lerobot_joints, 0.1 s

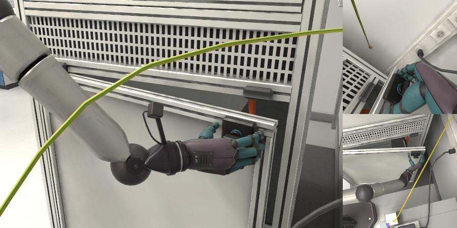R joints 51 70 16 70 123 53 -67, 713 -347 1219, 82 58 -1, 58 -82 1, 85, tips 15 -4 125, 21 96 126, 4 97 126, -13 97 122, -27 97 106. Torso joints 924. Camera 350 -910 1529, 33 86 -38, 93 -36 0
{"j1.pos": 51.0, "j2.pos": 69.7, "j3.pos": 15.7, "j4.pos": 69.7, "j5.pos": 122.8, "j6.pos": 52.5, "j7.pos": -67.0, "grip.pos": 89, "thumb_x.pos": 15.4, "thumb_y.pos": -3.5, "thumb_z.pos": 124.8, "index_x.pos": 20.9, "index_y.pos": 96.2, "index_z.pos": 125.6, "middle_x.pos": 3.9, "middle_y.pos": 96.9, "middle_z.pos": 125.6, "ring_x.pos": -12.7, "ring_y.pos": 96.8, "ring_z.pos": 121.6, "little_x.pos": -27.5, "little_y.pos": 97.0, "little_z.pos": 106.1, "t1.pos": 924.1}

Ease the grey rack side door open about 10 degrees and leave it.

{"j1.pos": 52.2, "j2.pos": 69.2, "j3.pos": 15.2, "j4.pos": 70.6, "j5.pos": 121.8, "j6.pos": 53.5, "j7.pos": -66.3, "grip.pos": 95, "thumb_x.pos": 15.4, "thumb_y.pos": -7.1, "thumb_z.pos": 124.8, "index_x.pos": 21.0, "index_y.pos": 100.7, "index_z.pos": 125.6, "middle_x.pos": 3.9, "middle_y.pos": 100.9, "middle_z.pos": 125.6, "ring_x.pos": -12.7, "ring_y.pos": 101.1, "ring_z.pos": 121.7, "little_x.pos": -27.5, "little_y.pos": 99.7, "little_z.pos": 105.2, "t1.pos": 924.1}
